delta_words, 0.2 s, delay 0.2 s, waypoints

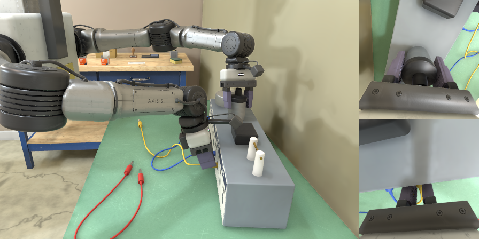R 78 372 609, 33 94 -2, -4 0 -100, 14. L 178 267 766, 4 97 -26, -99 0 -14, 52. Base. Camera 1253, 1 39 92, 100 -1 0

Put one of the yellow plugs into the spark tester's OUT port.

R right 0 tipaway 0 open 15 L right 0 tipaway 0 close 10 B499500500
